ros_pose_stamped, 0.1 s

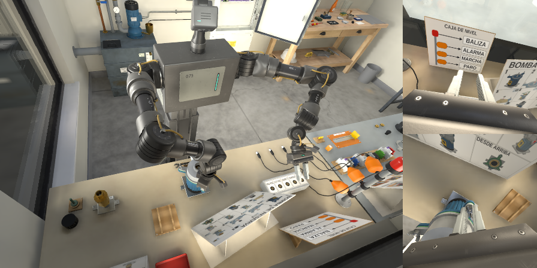R 471 -81 161, 0 0 -100, 68 -73 0, 13. L 616 353 258, 78 -7 -62, -9 -100 0, 32. Base. Camera 849 -350 1082, -57 31 -76, 36 93 11
right_pose: {position: {x: 0.4713, y: -0.0811, z: 0.1612}, orientation: {x: 0.931, y: 0.366, z: 0.000, w: 0.002}}
right_gripper: {position: 0.0127}
left_pose: {position: {x: 0.6159, y: 0.3526, z: 0.2579}, orientation: {x: 0.899, y: -0.039, z: 0.437, w: 0.019}}
left_gripper: {position: 0.0320}
base: {forward: 0.0000, left: 0.0000, turn_left: 0.000}

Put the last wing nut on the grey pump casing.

right_pose: {position: {x: 0.4714, y: -0.0810, z: 0.1602}, orientation: {x: 0.935, y: 0.355, z: 0.004, w: 0.003}}
right_gripper: {position: 0.0000}
left_pose: {position: {x: 0.6159, y: 0.3526, z: 0.2580}, orientation: {x: 0.899, y: -0.039, z: 0.437, w: 0.019}}
